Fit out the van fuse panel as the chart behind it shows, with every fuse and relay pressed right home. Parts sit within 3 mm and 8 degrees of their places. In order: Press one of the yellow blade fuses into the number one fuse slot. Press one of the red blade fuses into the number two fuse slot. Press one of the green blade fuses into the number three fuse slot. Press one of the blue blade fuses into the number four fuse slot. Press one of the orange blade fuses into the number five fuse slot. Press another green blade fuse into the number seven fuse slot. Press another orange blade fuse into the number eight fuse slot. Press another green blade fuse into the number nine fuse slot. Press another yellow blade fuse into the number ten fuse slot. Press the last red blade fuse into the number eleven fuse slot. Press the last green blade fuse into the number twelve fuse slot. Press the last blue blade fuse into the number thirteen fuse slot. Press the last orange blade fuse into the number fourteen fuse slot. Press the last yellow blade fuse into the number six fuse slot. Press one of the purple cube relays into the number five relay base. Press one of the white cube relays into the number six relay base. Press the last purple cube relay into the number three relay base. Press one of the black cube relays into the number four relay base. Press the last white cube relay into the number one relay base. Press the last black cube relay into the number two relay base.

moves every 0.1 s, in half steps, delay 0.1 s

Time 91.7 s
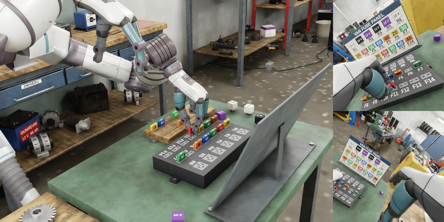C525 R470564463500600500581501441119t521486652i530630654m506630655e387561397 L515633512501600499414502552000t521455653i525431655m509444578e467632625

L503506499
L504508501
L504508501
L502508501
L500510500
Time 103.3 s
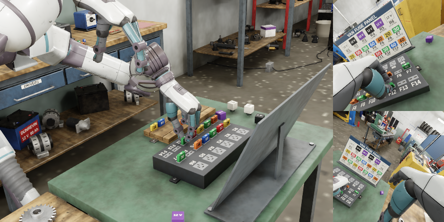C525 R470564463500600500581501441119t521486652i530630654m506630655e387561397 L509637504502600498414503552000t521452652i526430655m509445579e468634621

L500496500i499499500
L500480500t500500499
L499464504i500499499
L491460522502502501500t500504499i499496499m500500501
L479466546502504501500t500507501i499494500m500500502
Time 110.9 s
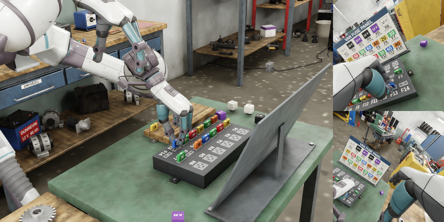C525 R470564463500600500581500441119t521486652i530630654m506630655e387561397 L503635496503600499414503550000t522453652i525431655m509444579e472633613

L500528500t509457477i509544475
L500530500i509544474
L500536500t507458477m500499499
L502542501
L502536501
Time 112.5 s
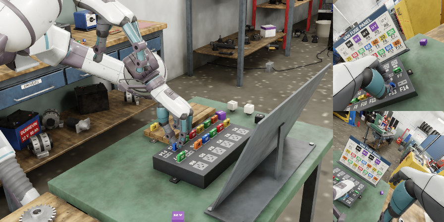C525 R470564463500600500581501441119t521486652i530630654m506630655e387561397 L503637496503600499413503550000t523453652i530430655m509444579e472634613

L499496497
L500480500t499500499i499500499
L501462504i499500499
L504458528500502500500t500504499i498496499m500500501e510472520
L507468557502504501500t500507501i498494500m500501506e501464557
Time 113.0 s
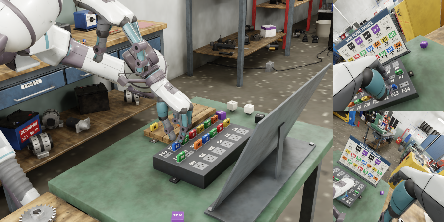C525 R470564463500600500581501441119t521486652i530630654m506630655e387561397 L503631498503600499414503551000t521455652i525428654m509444579e473631613

L509484585502508501500m500502509e483458595
L510496602501508503500m500501505
L511504610501508503500t501502501i500499500m500502505
L511504606501508503500m500501505
L508502587501506503500
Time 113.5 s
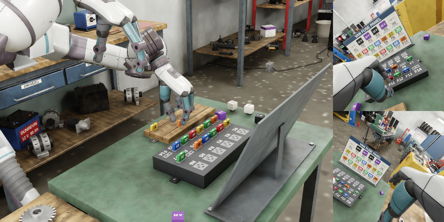C525 R470564463500600500581500441119t521486652i530630654m506630655e387561397 L505629523502600501418501557006t521462653i524422655m509447589e464617644

L507502565501504503500
L507504552501504503500m500499502
L507504552500504500500m500499502e466404573
L506506548500504500500e468414563
L503510539e470472537
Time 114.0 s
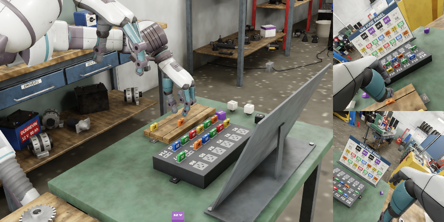C525 R470564463500600500581501441119t521486652i530630654m506630655e387561397 L507630538501600501420500560007t521462653i524422655m509446593e455597663

L504516533499502502500e467538517
L506520533502502501500e464570508
L504522533502504501500e464576501
L501528523e469560499
L500538513
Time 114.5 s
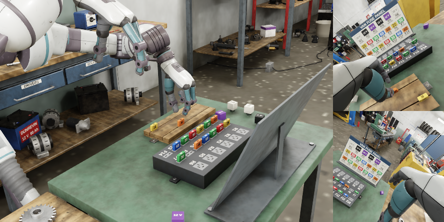C525 R470564463500600500581501441119t521486652i530630654m506630655e387561397 L507635546500600501422499562007t521462653i524422655m509446593e446611666

L501538504
L500534500
L501524498
L500516500
L500508500
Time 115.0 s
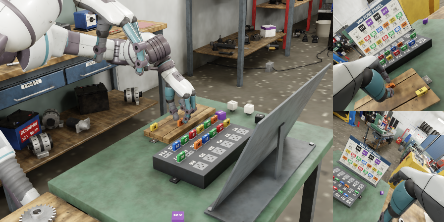C525 R470564463500600500581501441119t521486652i530630654m506630655e387561397 L507643547500600502422499562007t521462653i524422655m509446593e443615666

hold
L500500500
hold
Lt500498500
Lt500495500i500503500
Lt500495500i500504500
Lt500495500
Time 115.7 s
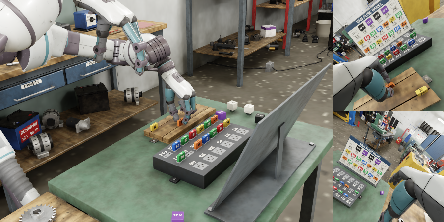C525 R470564463500600500581501441119t521486652i530630654m506630655e387561397 L507643547500600502422499562004t522459653i524424655m509446593e443616666

Lt500495500i501504500
Lt500495500i501504500
L502500501t499495500
Lt500498499i500502499
Lt501492497i501508497m500500497
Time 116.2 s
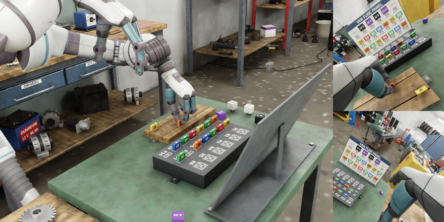C525 R470564463500600500581501441119t521486652i530630654m506630655e387561397 L507643547500600502422499562000t521454654i524427655m509446593e443615666

Lt502486495i502514495m500501496
L500498500t502484494i503515495
L500482500i502515495m500500496
L499462497m500500496
L498440493m500500496
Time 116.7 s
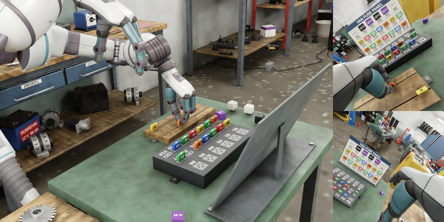C525 R470564463500600500581501441119t521486652i530630654m506630655e387561397 L508641547500600501422499562000t522452653i524429654m509446587e444614666

L498428487500498500500m500500496
L496442478500496500500
L493468468m500500496e538438493
L492484464497498501500e533430496
L492486464m500499497e532428493
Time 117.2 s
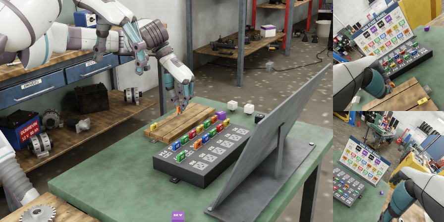C525 R470564463500600500581501441119t521486652i530630654m506630655e387561397 L506628541500600502420499561000t521452653i524429654m509446582e454598664

L492486466498498499500e529470482
L491490462e529534461
L491496449498496499500m500499499e536572440
L488500438e540582425
L486500433500496500500e542580415
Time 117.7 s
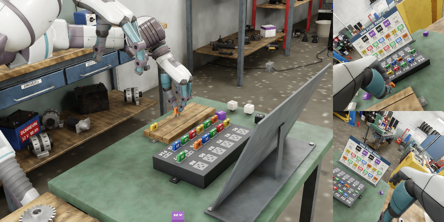C525 R470564463500600500581500441119t521486652i530630654m506630655e387561397 L504625531501600500419500558000t521452653i524429654m509445579e463605653

L482498417500496500500
L479498401499494497500
L478498390499494497500
L475500392498494499500
L477500399500494500500
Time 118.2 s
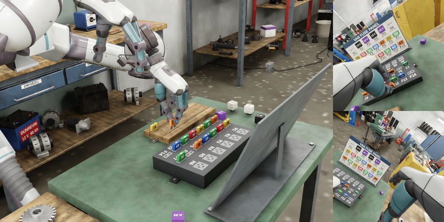C525 R470564463499600500581501441119t521486652i530630654m506630655e387561397 L500625506501600499416501554000t521452653i524429654m509444579e475624620

L481504408499494497500
L484512432
L488522457
L495526482500498500500
L499526496
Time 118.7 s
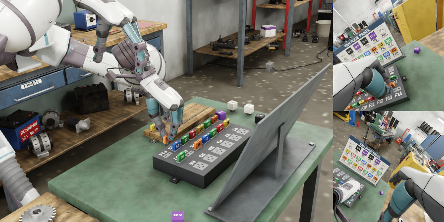C525 R470564463500600500581501441119t521486652i530630654m506630655e387561397 L496628488502600499414502551000t521452653i524429654m509444579e477631602

L500522500
L500514500
L500506500
hold
hold
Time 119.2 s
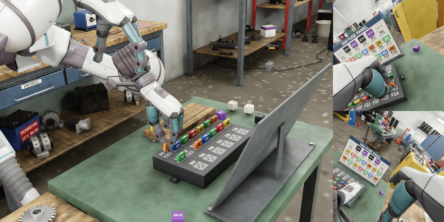C525 R470564463500600500581501441119t521486652i530630654m506630655e387561397 L496632488502600499414502551000t521452653i524429654m509444579e476632603

L497504501495506494500
L496506501495510490500
L495506503496508492500
L499504502t503486496
L503506499
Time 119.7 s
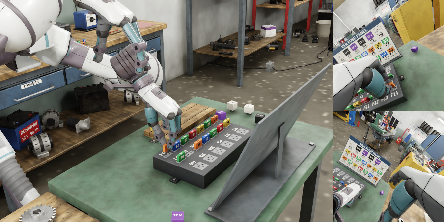C525 R470564463500600500581501441119t521486652i530630654m506630655e387561397 L495633488507600496417508555000t521452653i524429654m509444579e475632607

L504508499
L504508499
L504508501
L500510500
L498512499
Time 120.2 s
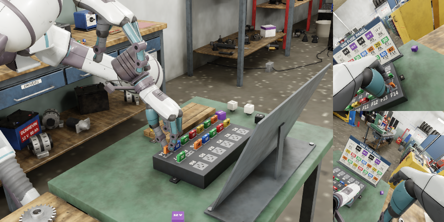C525 R470564463500600500581500441119t521486652i530630654m506630655e387561397 L496635488506600496417507555000t521452653i524429654m509444579e474633608

hold
hold
hold
L500516500t505475490i505526489m500500501
L500524500t507460479i508539478
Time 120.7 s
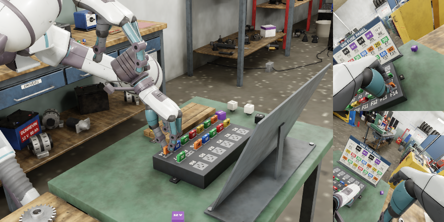C525 R470564463500600500581500441119t521486652i530630654m506630655e387561397 L496636488507600496417508555000t521452653i524429654m509444579e474633608

L500530500t508457477i509542476
L500532500i509543475m500500499e494504513
L502538501t507458476
L503544499
L503538499
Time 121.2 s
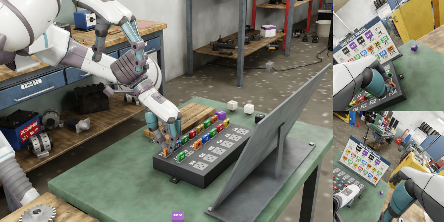C525 R469564463500600500581500441119t521486652i530630654m506630655e387561397 L495638488508600495417509555000t521450652i525429654m509444579e473634610

L503536499
L503524499
L503512499
L503504499
L503498499
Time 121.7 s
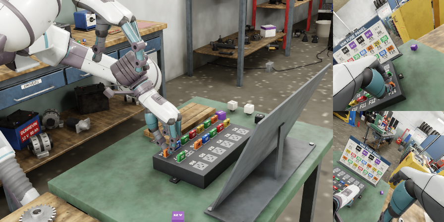C525 R470564463500600500581500441119t521486652i530630654m506630655e387561397 L495638488507600496417508555000t521450652i525429654m509444579e473634609

hold
L502498501
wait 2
Rm500499500 L500498500
Ri497500500m500482500
Ri494500500m500450485
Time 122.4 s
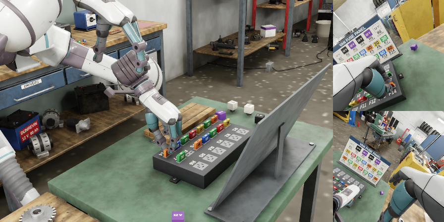C525 R470564463500600500581501441119t521486652i529630654m506626655e387561397 L496638488507600496417507555000t521451652i525429654m509444579e474633609

Ri493500499m502433457
Rm503447443
Ri497501500m503475456
hold
Rm500498493
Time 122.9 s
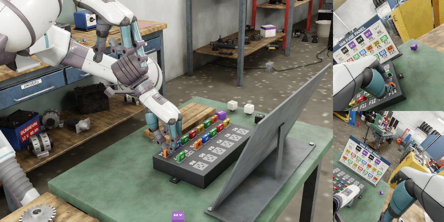C525 R470564463500600500581501441086t521486652i522630653m509555595e387561397 L496638488507600496417508555000t521451652i525429654m509444579e474633609

hold
Rt500503501i500498501m500500499 Lt503477491i504523491
Rt500507501i500495501 L500500500t500501500i500501500
R501506509t500510501i500492501e500496500 Li499500500
R504520520t500510501i500490501e499482502 Li499500500
R506532533t500510500i500490500e496466501 L500490500t500499499i500500499
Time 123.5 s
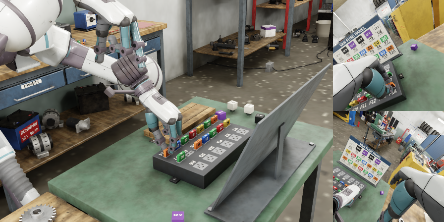C525 R470565464500600500581501441073t522495653i522621654m509554593e387560397 L496637488507600496417508555000t521453653i524427655m509444579e474633609

R507540544t500510500i500490500e498454506 L500472500t500500499i500499499
R507542550t500511500i500489500e501446511 L504456514t500504499i499495499m500500501e505492491
R507544550501502498500t500510500i500489500e502444513 L509452537t500508500i499493500m500500502e509468526
R510544549t500511500i500489500e505442518 L516460564501502503500t500508501i499495500m500501509
R509544551t500510500i500489500e509444524 L521468586i499499501m500501506
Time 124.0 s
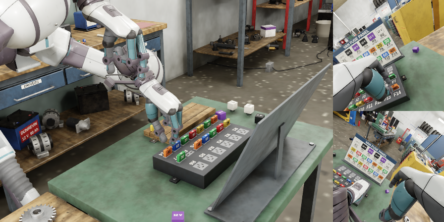C525 R472576476500600500580500440049t522510653i522604655m509554593e387546400 L497629492507600496417507555005t521459652i524422654m509444580e475627614

R509542551t500509500i500489500e509442526 L526476598501502503500t500502501i500501501m500501509
R507544550500500500500t499509500i500489500e520464529 L529478601m500500507
R508542549t500509500i501489500e532494531 L531478602501502503500
R510546549t500509500i501489500e537514528 L533478601
R509542545t500510500i501489500 L534480592501502503500
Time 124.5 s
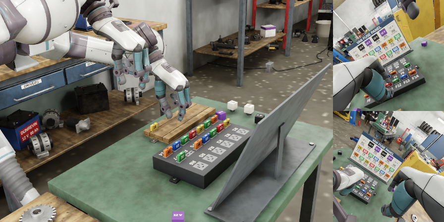C525 R474588489500600500580500440026t521525653i522587655m509554593e393540408 L504622518505600497418505557008t521462653i524422655m509446592e467611644

R508536542500502500500t500510500i500495500 L531480581
R505532537t500504500 L527484574499502502500
R504526526t501513496i502486496m500500498 L522486557e461392570
R503516518t500501500i500498500m499500500 L516490536e473412546
R503510511t500502501m499500500 L512494523502500501500e483446526
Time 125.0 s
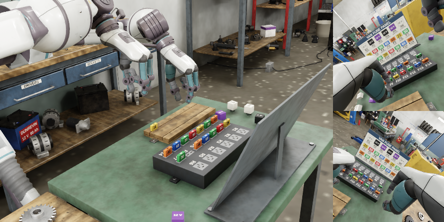C525 R476596499500600500579500439005t522539652i524573653m509554592e400543414 L510617537504600497419505558008t521462653i524422655m509445592e457586664

R503510509t501509498i501493498m500500499 L511496518e489474515
R503512509t500499500i500502500m501500499 L510496520
R503512511t500499500m501500500 L510498522
R502506513m500500501 L511494524
R501510511i499503501e508500509 L511496524
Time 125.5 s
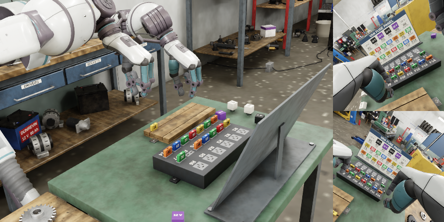C525 R476599501500600500579500439006t522539653i524576654m509554592e402544416 L513616542504600498419504558008t521462653i524422655m509445592e454588666

R503512511e506500506 L512494523500502500500
R505522523e517508518 L524488543
R507538538e528516530 L540484571502502501500e474584496
R509542551501502498500 L553478590e475572494
R510546554 L559478592501502503500e479546500
